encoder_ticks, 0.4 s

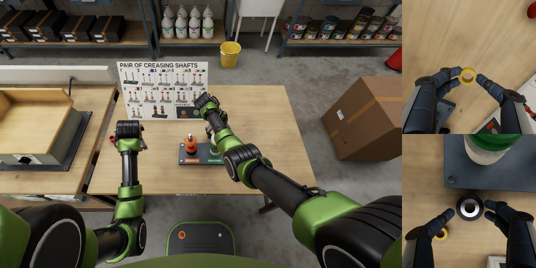R joints -20 37 47 -37 -102 -84, 601 -89 34, -20 -1 -98, -14 99 1, 54, tips 0 -36 145, 12 36 146, -12 36 146. L joints 6 0 111 -13 -72 -161, 516 289 96, 1 0 -100, 91 42 1, 25, tips 0 21 145, 12 -21 146, -12 -22 146. Torso joints 706. Base. Head 0 58. Camera 103 1 857, 52 0 -85, 0 -100 0
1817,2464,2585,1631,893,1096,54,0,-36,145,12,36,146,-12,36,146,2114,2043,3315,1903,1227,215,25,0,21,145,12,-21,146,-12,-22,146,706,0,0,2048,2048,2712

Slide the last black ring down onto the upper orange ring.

1816,2466,2556,1635,916,1114,43,0,-29,145,12,29,146,-12,30,146,2114,2043,3315,1903,1227,215,10,0,12,142,12,-14,144,-12,-14,144,706,0,0,2048,2048,2712
